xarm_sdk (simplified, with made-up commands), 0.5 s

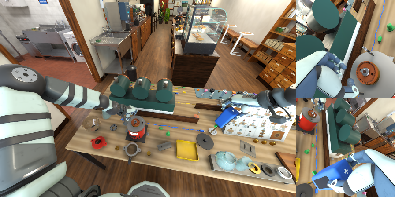R 470 -301 1201, 0 -1 -100, 70 71 0, 35, tips 20 12 104, 19 61 105, 5 58 104, -8 32 49. L 492 185 1008, 0 2 -100, -87 49 1, 15, tips 14 -20 90, 14 -59 92, 6 -37 62, -9 -34 55. Base. Head 10 45. Camera 135 13 1565, 69 12 -71, 17 -98 0
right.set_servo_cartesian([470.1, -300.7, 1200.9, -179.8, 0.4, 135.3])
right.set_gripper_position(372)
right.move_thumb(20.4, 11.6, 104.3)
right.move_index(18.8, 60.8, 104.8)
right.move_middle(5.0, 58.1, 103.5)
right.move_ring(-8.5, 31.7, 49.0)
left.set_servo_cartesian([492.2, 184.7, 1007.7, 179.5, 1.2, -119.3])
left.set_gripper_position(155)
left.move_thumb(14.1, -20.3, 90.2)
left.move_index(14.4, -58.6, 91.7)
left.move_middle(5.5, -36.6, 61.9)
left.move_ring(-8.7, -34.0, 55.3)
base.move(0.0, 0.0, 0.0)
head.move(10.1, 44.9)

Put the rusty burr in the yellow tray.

right.set_servo_cartesian([469.4, -300.9, 1202.0, -179.8, 0.4, 135.3])
right.set_gripper_position(211)
right.move_thumb(19.0, 42.7, 95.4)
right.move_index(17.8, 43.8, 100.1)
right.move_middle(5.1, 45.5, 98.8)
right.move_ring(-8.5, 31.2, 48.7)
left.set_servo_cartesian([488.6, 164.2, 1001.4, 179.3, 0.2, -114.6])
left.set_gripper_position(157)
left.move_thumb(14.1, -20.2, 90.1)
left.move_index(14.4, -58.7, 91.7)
left.move_middle(5.5, -36.6, 62.0)
left.move_ring(-8.7, -34.1, 54.8)
base.move(-0.1, 0.2, 0.0)
